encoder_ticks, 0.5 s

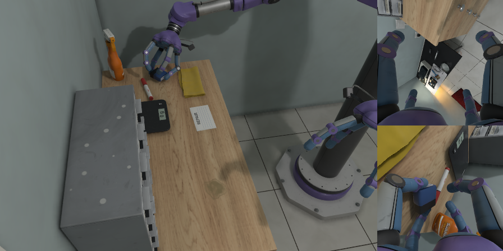R joints 28 37 47 102 -64 -11, 753 -562 56, 73 38 -57, 68 -44 58, 63, tips 0 -50 178, 35 0 175, 0 33 175, -50 3 178. L joints 20 -5 114 37 -122 85, 660 234 229, 57 0 -82, -58 -71 -41, 195, tips 0 110 179, 110 0 179, 0 -110 179, -110 0 179. Camera 1231 365 866, -38 -55 -75, -82 58 -1
2371,2469,2577,3209,1320,1920,63,0,-50,178,35,0,175,0,33,175,-50,3,178,2271,1985,3344,2466,662,3011,195,0,110,179,110,0,179,0,-110,179,-110,0,179

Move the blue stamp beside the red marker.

2376,2463,2562,3204,1328,1907,48,0,-44,176,34,0,175,0,33,175,-41,-5,175,2271,1986,3344,2467,662,3012,195,0,110,179,110,0,179,0,-110,179,-110,0,179
